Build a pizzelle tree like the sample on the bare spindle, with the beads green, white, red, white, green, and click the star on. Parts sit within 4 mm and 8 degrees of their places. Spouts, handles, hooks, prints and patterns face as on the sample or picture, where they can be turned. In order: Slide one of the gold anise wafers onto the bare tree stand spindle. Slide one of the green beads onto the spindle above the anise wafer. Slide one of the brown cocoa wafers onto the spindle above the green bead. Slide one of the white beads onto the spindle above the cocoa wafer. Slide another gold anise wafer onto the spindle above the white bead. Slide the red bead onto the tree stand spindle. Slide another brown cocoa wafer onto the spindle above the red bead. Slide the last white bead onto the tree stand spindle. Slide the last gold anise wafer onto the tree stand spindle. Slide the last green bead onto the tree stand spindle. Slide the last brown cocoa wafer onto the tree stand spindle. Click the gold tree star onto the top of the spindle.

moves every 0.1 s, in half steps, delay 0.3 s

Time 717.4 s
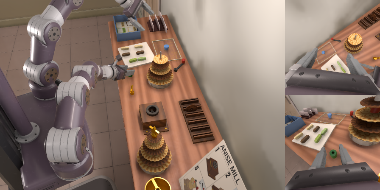C547 R478750525559549564573500432043e441677434 L504687544564576501454540421094e429623489

R502514501
R504522501
R503524503
R501522503
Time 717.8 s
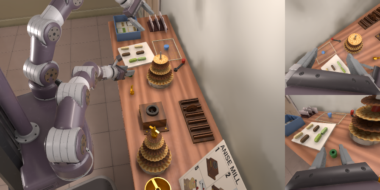C547 R478752525559550563573500432043e441678434 L504687544564576501454540421094e429623489

R500512500
R501504498
hold
hold
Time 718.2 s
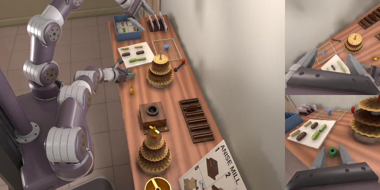C547 R479757526559550563573500432043e442684434 L504687544564576501454540421094e429623489

hold
R499498497500500500479
hold
hold
R499496496
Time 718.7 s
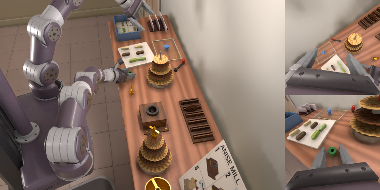C547 R479757526559550563573500432043e442686434 L504687544564576501454540421094e429623489

hold
hold
hold
R499480496
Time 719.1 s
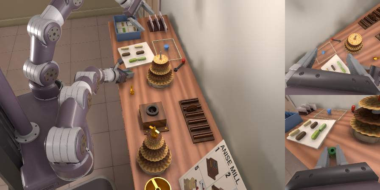C547 R479757526559550563573500432024e442686434 L504687544564576501454540421094e429623489

R503458497
R520436497500502500500
R536422494500506500500
R549414494500508500500
R553414493500510500500
